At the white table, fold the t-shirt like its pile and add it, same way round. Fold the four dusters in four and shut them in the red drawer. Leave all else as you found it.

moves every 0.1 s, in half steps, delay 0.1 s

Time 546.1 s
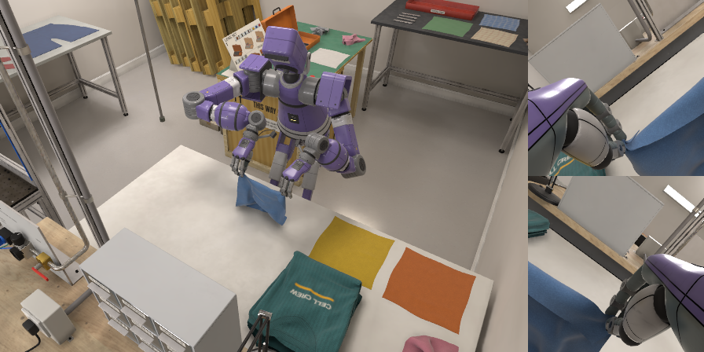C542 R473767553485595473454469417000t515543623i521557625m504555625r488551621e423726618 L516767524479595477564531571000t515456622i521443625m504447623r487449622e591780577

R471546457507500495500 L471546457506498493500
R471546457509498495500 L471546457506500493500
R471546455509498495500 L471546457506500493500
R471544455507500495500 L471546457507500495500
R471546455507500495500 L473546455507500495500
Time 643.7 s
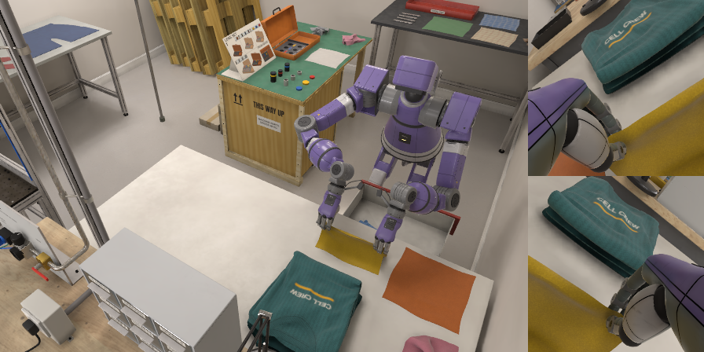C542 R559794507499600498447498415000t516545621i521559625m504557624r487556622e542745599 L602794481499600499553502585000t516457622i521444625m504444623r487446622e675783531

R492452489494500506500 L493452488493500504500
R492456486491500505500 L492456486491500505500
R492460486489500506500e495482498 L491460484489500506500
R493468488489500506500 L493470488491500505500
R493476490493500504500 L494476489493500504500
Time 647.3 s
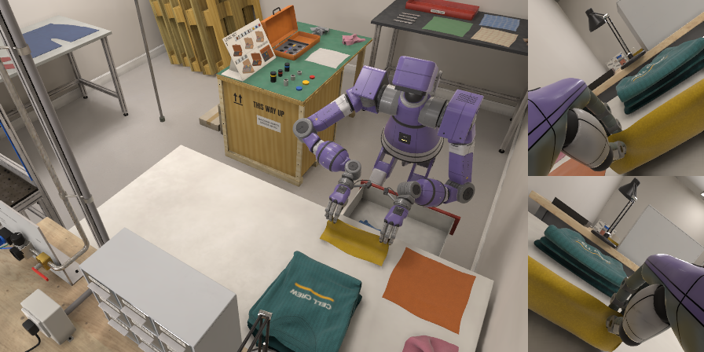C542 R568802522472584454456446428000t516545621i522559625m504557624r487555622e543762619 L611802495472584454545554572000t516457622i521443625m504444624r487447622e704796557

R517532527e508516514 L517530527498500501500
R516530525e508516511 L514528526
R510522519 L510522519
R507514512 L507516512
R504508507 L506510506
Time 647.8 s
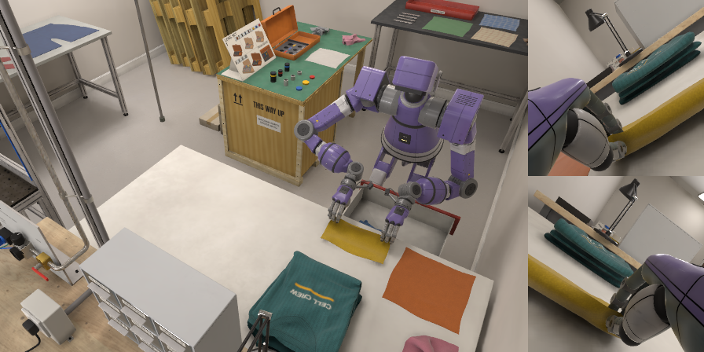C542 R571808527472584453456445429000t516545621i522559625m504557624r487555622e544765621 L614808501471584454544554571000t516457622i521444625m504445623r487447622e709797564

hold
L500500500
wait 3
Lm500501500
Rt500504499i499495499m500501500r500502500 Lt501495498i499506498m500499500r500498500
Rt499492502i499502500m500506501r500508500 Lt500506501i500497500m500493501r500491500
Rt499483503i500507501m500510501r500512500 Lt499515502i500491500m500489501r500490500
Rt499481503i500509501 Lt499517502i500489500m500490501r501492499
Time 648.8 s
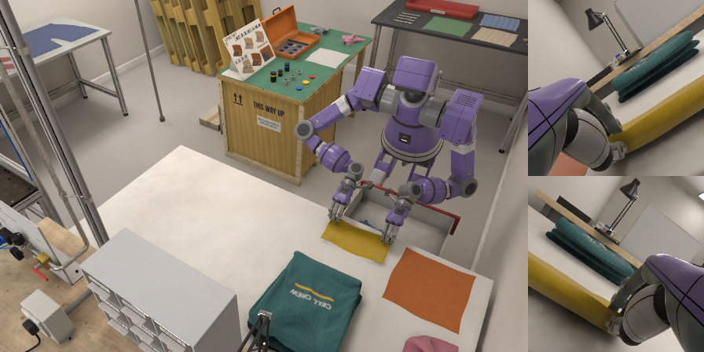C542 R571809528472584454456446429000t516544622i521559625m504559624r487557622e545765622 L614809501471584454544554571000t516458622i521443625m504443624r487444622e710797565

Rt500488501r500506500 Li500492501m500494501r500492500
Rt500495500i500503500 Lt500505501
hold
Li500499500
R508498511t500499500i500501500m500501500r500501500 L508498511m500499500r500499500
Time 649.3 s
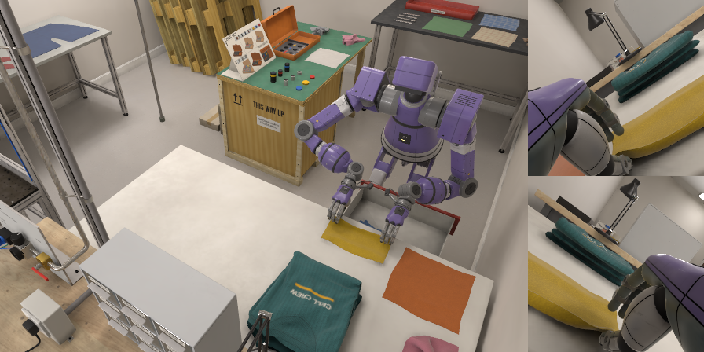C542 R571808528472584454456446429026t515527624i521567626m504567625r487568622e545765622 L614809501471584454544554571026t515474625i521433626m504433625r487432622e710797565

R516494525502500499500m500502500 L516494525502500499500
R518476529507500496500t500498500i500501500r500501500 L518476529509500495500t500501500i500499500m500499500r500499500
R513454525514500492500i500501500r500501500 L515454524513500491500
R508444514519494490500t500498500i500501500m500501500r500502500e477458494 L509442509517500489500t500502500i500498500m500498500r500498500
R504446503520486491500i500502500m500502500 L506440494518500488500t500501500i500499500m500499500r500499500
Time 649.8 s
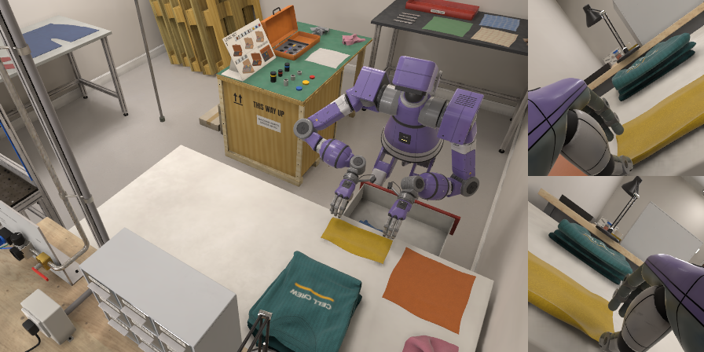C542 R575802534475588459454452425029t515525624i521569626m504569625r487569622e542761623 L618802507475588460547548575028t515475625i521431626m504431625r487431622e710797564

R502454492519476492500t500497500i500503500m500503500r500503500 L507446476517502489500t500503500i500497500m500497500r500497500
R502466487515468494500t500498500i500501500m500502500r500501500 L513460457513504491500t500501500i500499500m500499500r500499500
R504472482513466495500t500497500i500503500m500503500r500503500 L519468438511502492500t500504500i500497500m500496500r500496500
R507478478513466495500i500501500m500501500r500501500 L522474427512502493500t500501500i500500499m500499500r500499500e499472430
R507486476513466495500t500496500i500504500m500503500r500504500 L521480425512502493500t500504500i500496500m500496500r500496500
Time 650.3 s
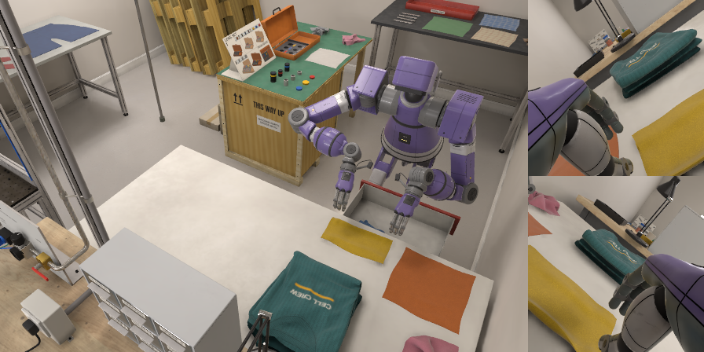C542 R576793532488594468470466411035t515522624i521571626m504572625r487572622e537751624 L621791499482594471551534579034t515477625i521429626m504429625r487428622e704794550

R509492475512466496500t500498500i500501500m500501500r500501500 L519482426511502494500t500501500i500499500m499500500r500500499
R506496474510466497500t500497500i500503500m500503500r500503500 L518486431509502495500t501504500i500496500m500497500r500496500
R508496473511464499500t500499500i500501500r500501500e493464479 L518490436504500495500t501501500i500499500m500499500r500499500
R510498472510464502500t500497500i500503500m500503500r500503500e496462468 L514492438503500496500t500504500i500497500m500496500r500496500
R512500471510464502500t500499500i500501500m500501500r500501500 L513494439504500498500t500501500i500499500m500499500r500499500
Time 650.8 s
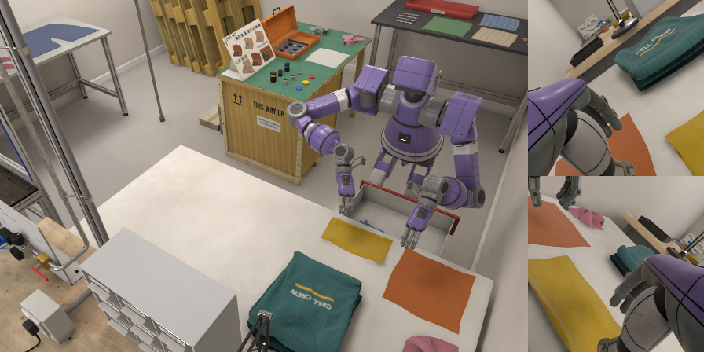C542 R579790526499597477500477403042t515518624i521575626m504576625r487576622e534741621 L626787480487597480554524581041t515481625i521425625m504425625r487424622e704787536

R513500470510466502500t500497500i500503500m500503500r500503500 L513494439504500498500t500504500i500497500m500497500r500497500
R515498469510466502500t500499500i500501500m500501500r500501500 L513494439504500498500t500501500i500499500m500499500r500499500
R513500470510464502500t500497500i500503500m500503500r500503500 L513494443504498498500t500503500i500497500m500497500r500497500
R512500471510464502500t500499500i500501500m500501500r500501500 L509496445504498498500t500501500i500499500m500499500r500499500
R512500471511464503500t500497500i500503500m500502500r500503500 L507498449504500498500t500503500i500497500m500497500r500497500
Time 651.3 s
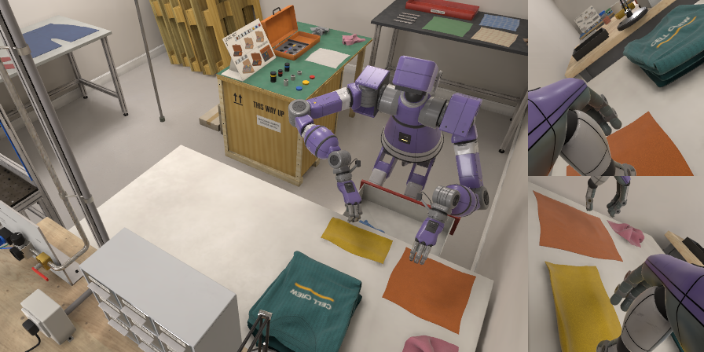C542 R583791518503599487532486406048t515516624i521578626m504578625r487579622e535733610 L630786464489598484555519581047t515484625i521422625m504422625r487421622e702781528

R511500474509464504500t500498500i500501500r500501500 L507500453t500501500i500499500m500499500r500499500
R512502476506464503500t500497500i500502500m500502500r500502500 L508500455t500502500i500498500m500498500r500498500
R511506478504466503500t500499500 L504498457
R511510478505464504500t500498500i500502500m500502500r500502500 L503498460499500498500t500502500i500498500m500498500r500498500
R511514478505464504500e525512457 L503500462m500499500r500499500
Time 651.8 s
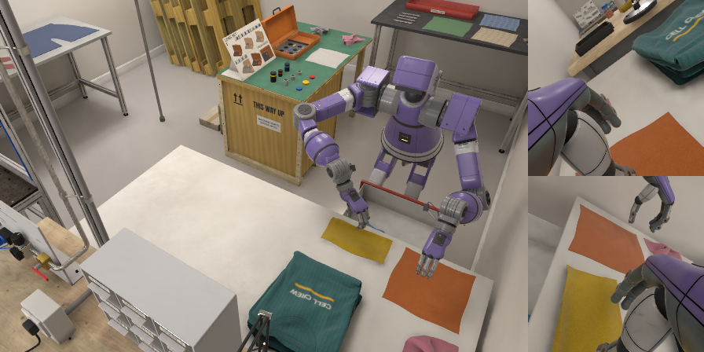C542 R586791510503600496564495424054t515513624i521581626m504581625r487581622e540732595 L631785450490598486555517582053t515487625i521419625m504419625r487418622e699775521

R512516480505466504500 L504500466t500502500i500498500m500499500r500499500
R510514481503468505500i500501500m500501500r500501500 L504500469m500499500r500499500
R507510487502474504500 L502500478
R504510491503482501500 L499500485
R503506494501490502500 L498500492
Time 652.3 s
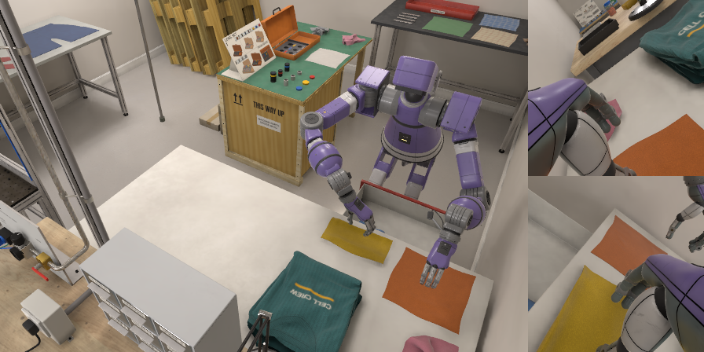C542 R588795506500600499582499443056t514511624i521582626m504583625r487583622e546735587 L632785443491599486555517582056t515489625i521417625m504417625r487417622e697773518

hold
hold
hold
R498506501
R499514503t501499500i500501500m500501500r500501500
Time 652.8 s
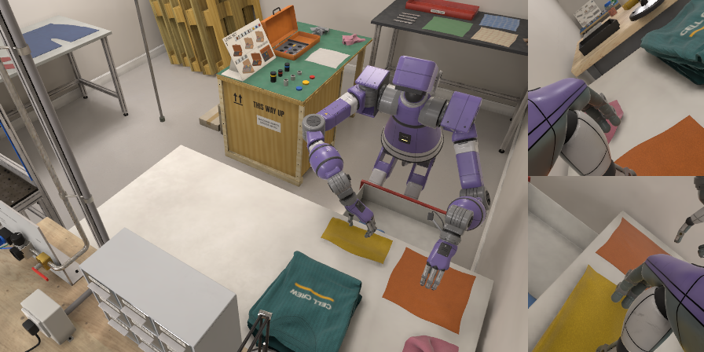C542 R589795505500600500585500447057t514511624i521583626m504583625r487583622e547735585 L632785442491599486555517582057t515489625i521417625m504417625r487417622e697772518

R499522503500498500500
R499528503t500498500i500501500r500501500
R499534503500498500500
R499536503500498500500i500501500m500501500r500501500
R499538503
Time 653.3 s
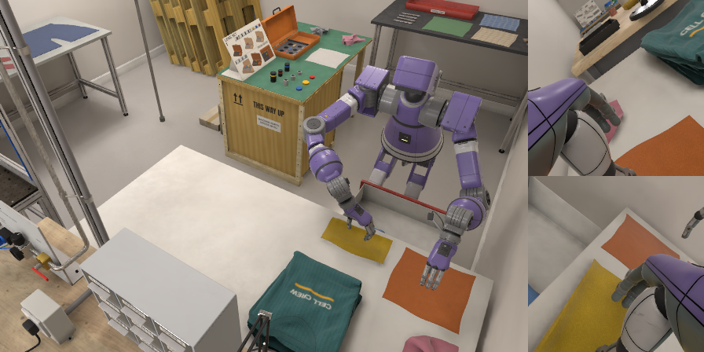C542 R588802506500600500586500448059t515510624i521583626m504584625r487584622e548740585 L632785442491599486555517582057t515489625i521417625m504417625r487417622e697772518

R498536501500498500500e507514496
R500534500
R500530500
R500524500
R500518500
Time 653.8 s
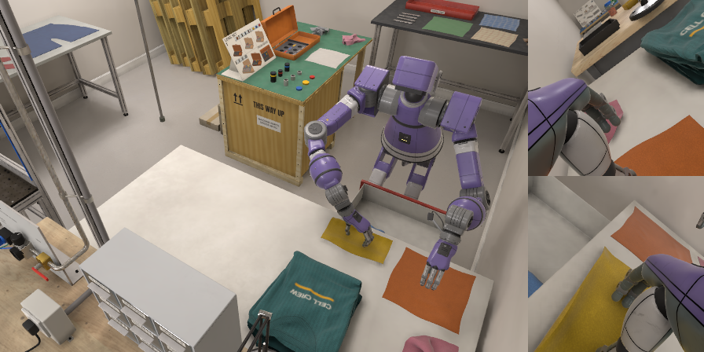C542 R588811506500600500586500449060t515509624i521584626m504584625r487585622e550744585 L632785442491599486555517582057t515489625i521417625m504417625r487417622e697772518

hold
hold
hold
Rt500504500i500499500m500499500r500495500
Rt501510500i499495500m500498500r500494500
Rt501516499i499492499m500496500
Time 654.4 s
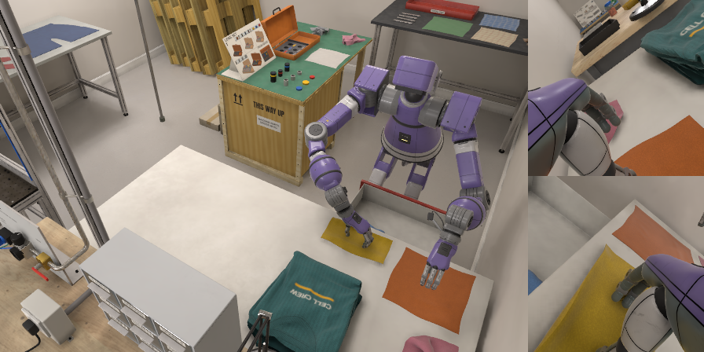C542 R588812506500600499586500449059t515509624i521583625m504583625r487582622e550745585 L632785442491599486555517582057t515489625i521417625m504417625r487417622e697772518

Rt501516499i499491500m500495500r500497500
Rt501515498i500490499m500494500r500496500
Rt500508499m500494500r500494500
Rm500495500r500493500
Rt500499501i500497500m500496500r500494500
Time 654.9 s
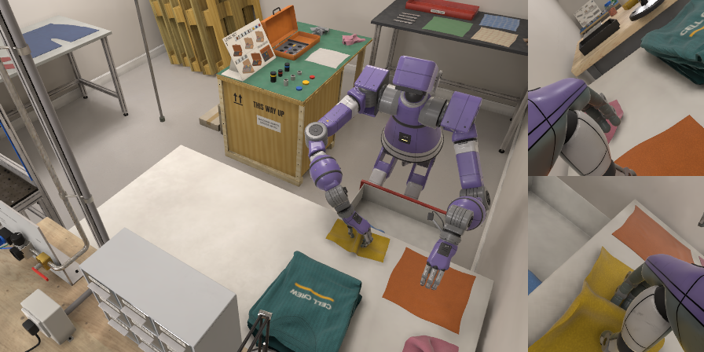C542 R589812506500600499586499449033t516528623i521573625m504577625r487576622e551745585 L632785442491599486555517582057t515489625i521417625m504417625r487417622e697772518

hold
Rt499495501i500500501m500499501r500501500
Rt499496501i500502501m500501501r500501500
Rt500501500i500499500m500499500r500498500
Rt500508498i500496499m500498499
Rt501514497i500492499m501495499
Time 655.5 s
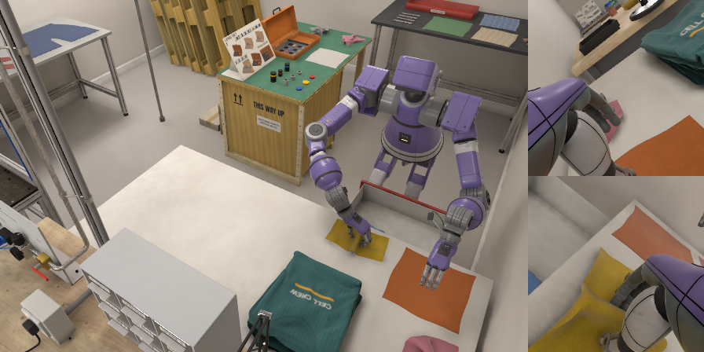C542 R589812506500600499586499449031t515526624i521572625m504574625r487571622e551745585 L632785442491598486555517582057t515489625i521417625m504417625r487417622e697772518

Rt501513497i500492499
Rt501509498i500493499m500496500r500498500
Rt500506499i500494499m500496500r500497500
Rr500496500
Rt500504499i500496499m500497500
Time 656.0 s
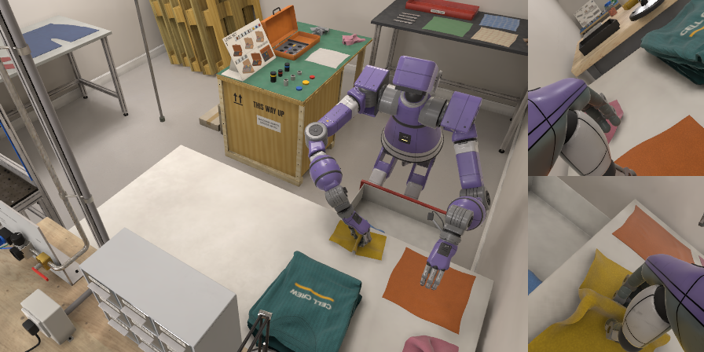C542 R589812506500600499586500449008t516542620i521562624m504566624r487566622e551745585 L632785442491599486555517582057t515489625i521417625m504417625r487417622e697772518

Rt500504499i500496499m500497500r500497500
Rr500497500
Rt501504499i500496500m500498500
Rt501504499i500496500m500498500r500498500
R498506501t501505499i500495499
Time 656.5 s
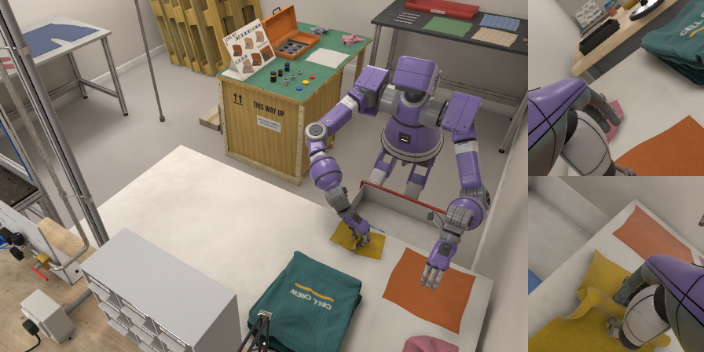C542 R589812506500600499586500449003t516543621i521560624m504562624r487561622e551745585 L632785442491599486555517582057t515489625i521417625m504417625r487417622e697772518

Rm500498500r500498500
Rt501506498i500495499m500498500
Ri500494499m500497500r500498500
Rt501506498
hold
Rt501508497i499494498m500498499r500498500
hold
Rm500498499
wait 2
R496496502
R496482502
R498462501
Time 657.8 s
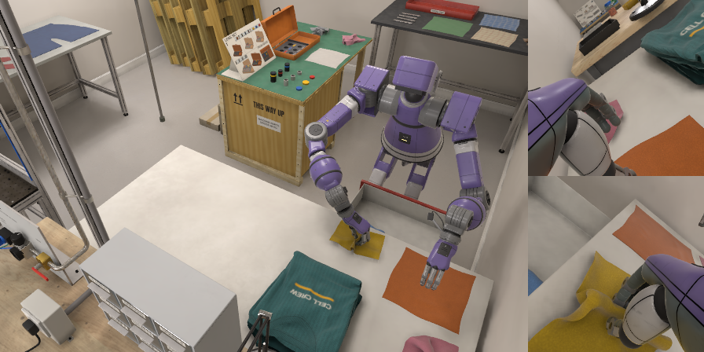C542 R588811506500600500586500449001t516544621i521559624m504560624r487558622e550744585 L632785442491599486555517582057t515489625i521417625m504417625r487417622e697772518

R500446500
R503438501e488462502
R506434503e488458502
R509432504e489462501
R513432507503502501500e490460503
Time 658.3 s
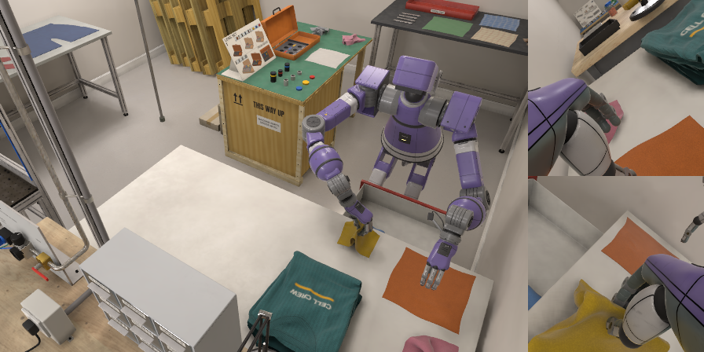C542 R589796507499600500586500449001t516544621i521559624m504560624r487558622e547736586 L632785442491598486555517582057t515489625i521417625m504417625r487417622e697772518

R520432512504502503500e492456502
R526432518503502505500e492452502
R532450521503502505500
R538472525506504506500
R546488530506502506500
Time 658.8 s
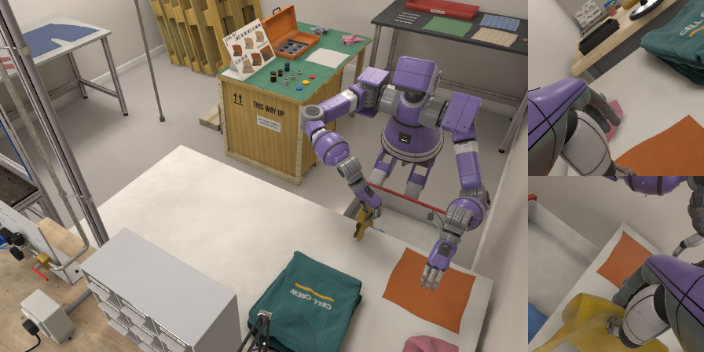C542 R597780512495600503585506447001t516544621i521559624m504560624r487558622e545724587 L632785442491599486555517582057t515489625i521417625m504417625r487417622e697772518

R555496534504502507500
R561500538503502505500
R562500539505500504500e510476488
R560502536506500506500
R558504532506502508500
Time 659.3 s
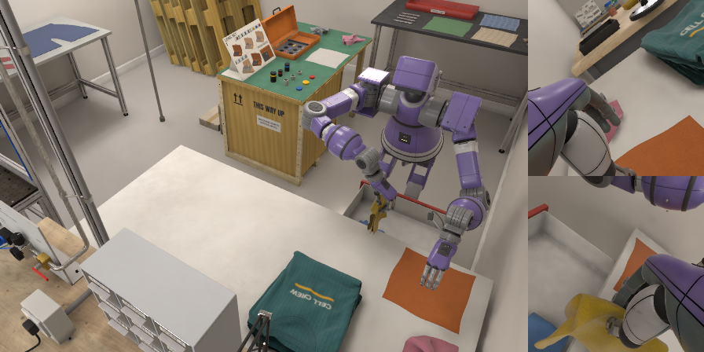C542 R611779521490599506584512447001t516544621i521559624m504560624r487558622e546720585 L632785442491599486555517582057t515489625i521417625m504417625r487417622e697772518

R555516527506502508500
R553526524506502508500
R550536521504502507500
R545540517504500507500
R533534512503500505500
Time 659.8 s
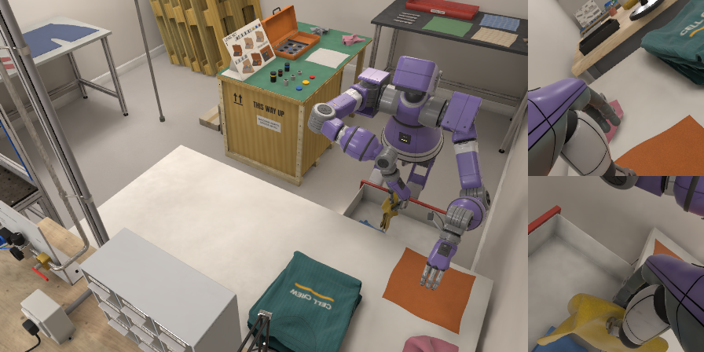C542 R625786528483598512581521446001t516544621i521559624m504560624r487558622e553717577 L632785442491599486555517582057t515489625i521417625m504417625r487417622e697772518

R522524507502502504500i500494498
R511512503501500502500
hold
R500500500
Re502492499
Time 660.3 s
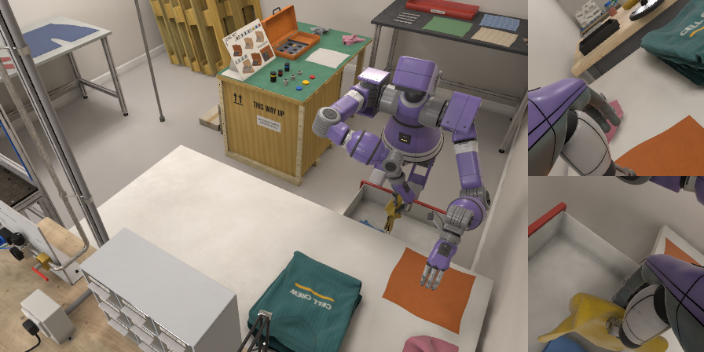C542 R629790529480597513581524446001t516544621i521559624m504560624r487558622e557719573 L632785442491599486555517582057t515489625i521417625m504417625r487417622e697772518

hold
hold
hold
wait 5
R503508501502500504500
R503518501504500507500
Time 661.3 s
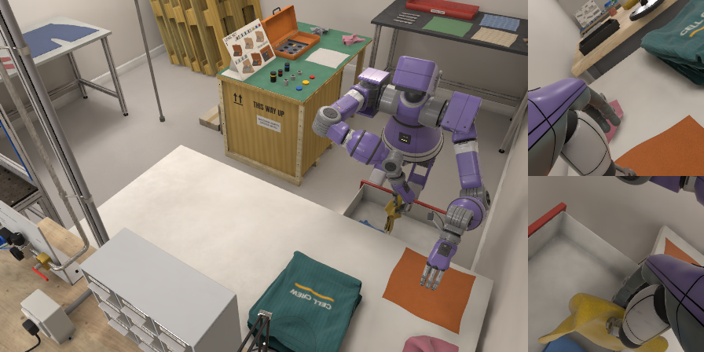C542 R629790529480597513581524446001t516544621i521559624m504560624r487558622e558718572 L632785442491599486555517582057t515489625i521417625m504417625r487417622e697772518

R505530502507500510500
R507540501509500513500
R509546500511500517500
R511548499511500517500
R512548496509500518500
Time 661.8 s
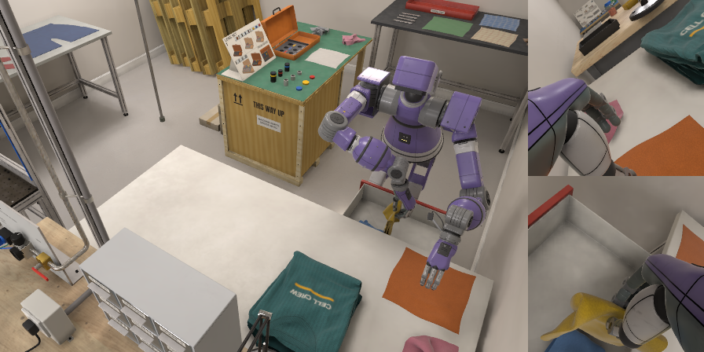C542 R630800529469593521577538449001t516544621i521559624m504560624r487558622e567723565 L632785442491599486555517582057t515489625i521417625m504417625r487417622e697772518

R512548496509500518500
R511552494509500518500
R510550493508500514500e542548485
R511550492509500513500e540560490
R516546491508500511500e543558491
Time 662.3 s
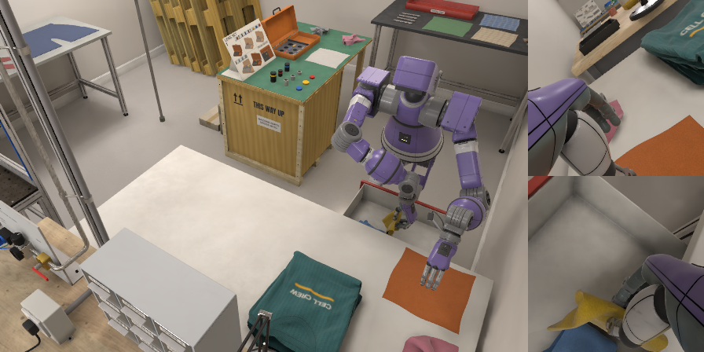C542 R632812528456585529571552452001t516544621i521559624m504560624r487558622e577730560 L632785442491599486555517582057t515489625i521417625m504417625r487417622e697772518

R522540486505500509500e543556495
R525532480e540550499
R530528475e541546501
R533526473e542544502
R533530473496498497500e541544505
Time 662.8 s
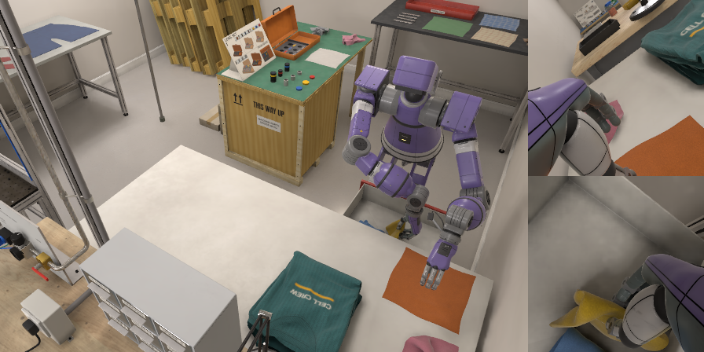C542 R638822524451581533567559455001t516544621i521559624m504560624r487558622e588744559 L632785442491599486555517582057t515489625i521417625m504417625r487417622e697772518

R530530475494498494500e534540509
R526530477494500492500e529540512
R524532478494500492500e529540512
R524536478493500490500e530538513
R523534479493500490500e529534516
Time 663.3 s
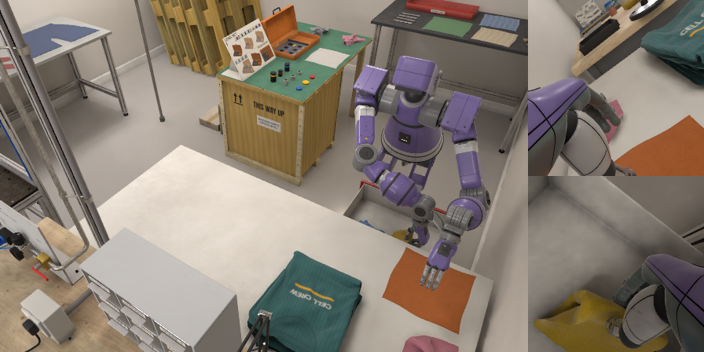C542 R646830517456584530570554453001t516544621i521559624m504560624r487558622e599756561 L632785442491599486555517582057t515489625i521417625m504417625r487417622e697772518

R519536481493500490500e527534517
R517534484493500490500e525532516
R511528487494500494500e518520513
R507518492495500496500
R503510496
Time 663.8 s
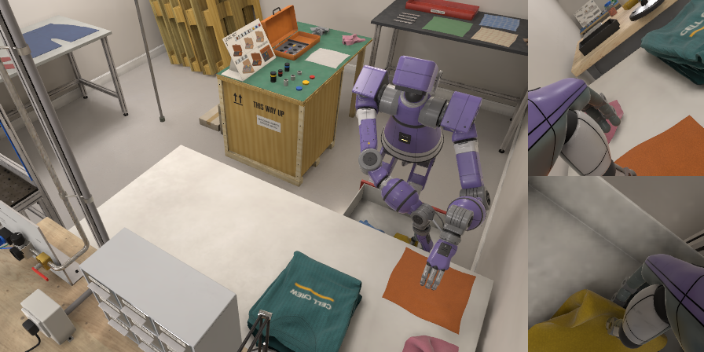C542 R651840512463589525574545450001t516544621i521559624m504560624r487558622e607764565 L632785442491599486555517582057t515489625i521417625m504417625r487417622e697772518

hold
R500502500
hold
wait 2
Rt500501499i500498499m500501500r500503500
Rt500489502i500505501m500506501r500509500
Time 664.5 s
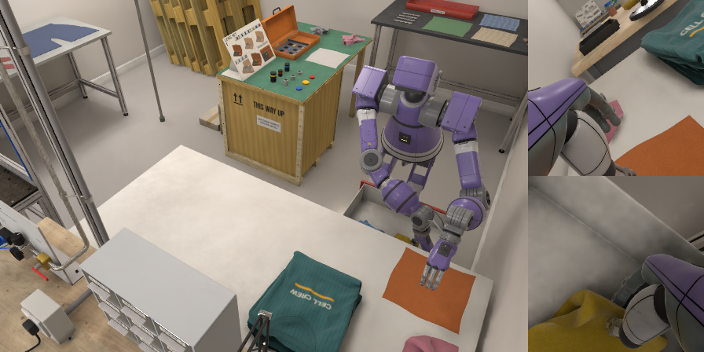C542 R652841512464590525574544450001t516544621i521559624m504560624r487558622e607764565 L632785442491599486555517582057t515489625i521417625m504417625r487417622e697772518

Rt499481503i500510501m500509501
Rt499482503i500510501m500508501r500509500
hold
hold
hold
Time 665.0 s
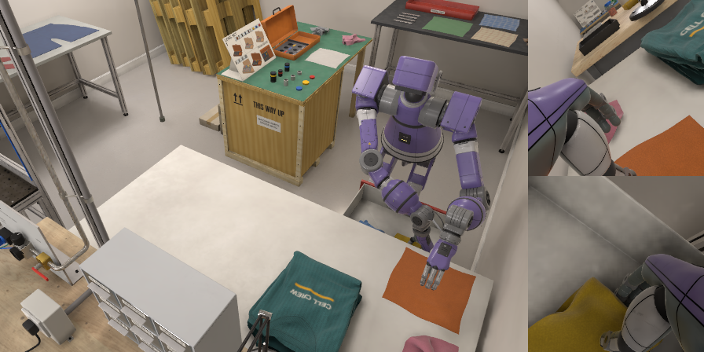C542 R652841512464590525574544450030t515524624i521569625m504570625r487570622e607764565 L632785442491599486555517582057t515489625i521417625m504417625r487417622e697772518

R500500500499500498500r500501500
R504498498497500495500
R507496496494500492500i500501500m500501500
R512490493490500485500
R510484493487500480500t500499500i500501500r500501500
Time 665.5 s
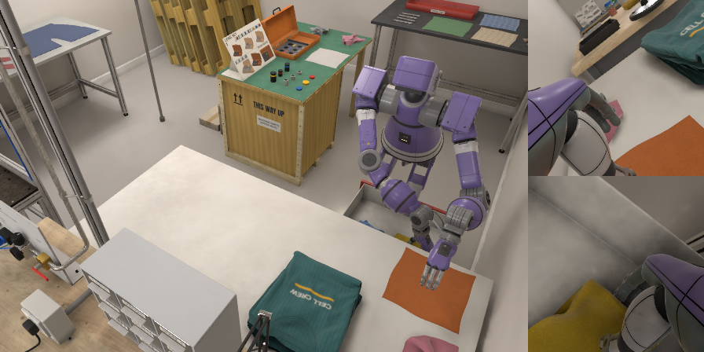C542 R652840511466592522576540449032t515523624i521570625m504570625r487571622e605765566 L632785442491599486555517582057t515489625i521417625m504417625r487417622e697772518

R506474494485500476500 L500500500
R504460498484500475500t501498500i500501500m500501500r500502500
R501442502485500476500
R498428505487502480500t500498500i500502500m500502500r500502500
R491424509490508485500
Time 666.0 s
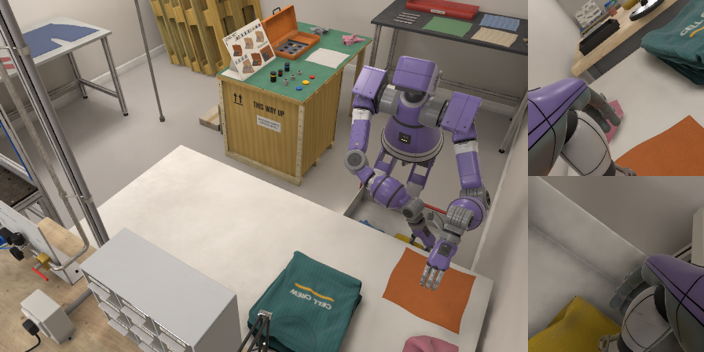C542 R655829510488599508582514444035t515522624i521571625m504572625r487573622e588768571 L632785442490599486555517582057t515489625i521417625m504417625r487417622e697772518

R484430513494512489500t500498500i500502500m500502500r500502500e448486512
R477430517495514491500
R469434523496516493500t500498500i500502500m500502500r500502500
R466442525496516493500
R463446524497516495500t500498500i500502500m500502500r500502500
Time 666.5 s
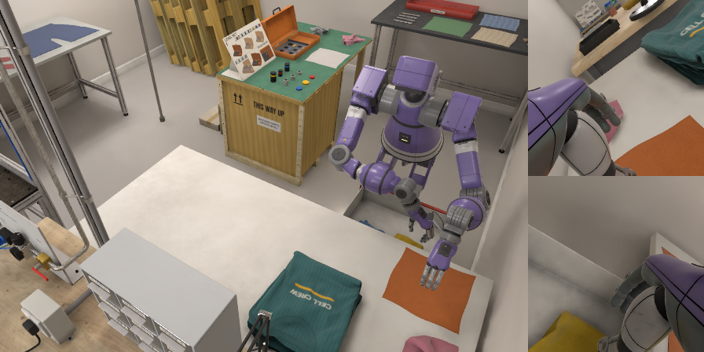C542 R649810514498600501575502434040t515519624i521574625m504574625r487575622e573765577 L632785442490599486555517582057t515489625i521417625m504417625r487417622e697772518

R459452522498518496500t500498500
R458458518500520500500t500497500i500502500m500502500r500502500
R451462515500520500500t500498500i500502500m500502500
R445464511500520500500t500498500i500503500m500502500r500502500
R437466509501520502500m500502500
